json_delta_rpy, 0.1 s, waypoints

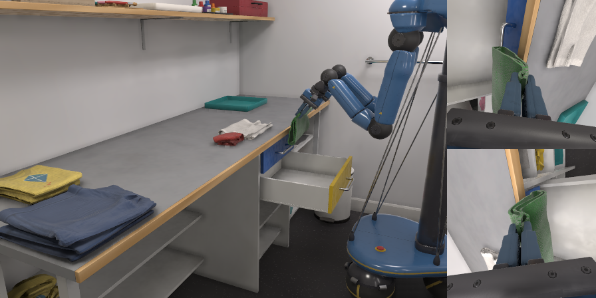R 510 -81 886, 58 1 -81, -81 -1 -58, 8. L 507 130 884, 58 0 -81, 81 1 58, 10. Base. Camera -27 1920 1273, 45 -85 -29, -89 -46 -2

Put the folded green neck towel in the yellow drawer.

{"right": {"position": {"x": -4.8, "y": 17.1, "z": -53.7}, "rotation": {"roll": 0.0, "pitch": -0.6, "yaw": 0.0}, "grip": 0.06}, "left": {"position": {"x": -5.0, "y": 17.5, "z": -51.9}, "rotation": {"roll": 0.1, "pitch": -0.5, "yaw": 0.1}, "grip": 0.06}, "base": {"forward": -0.5, "left": -0.2, "turn_left": 0.0}}
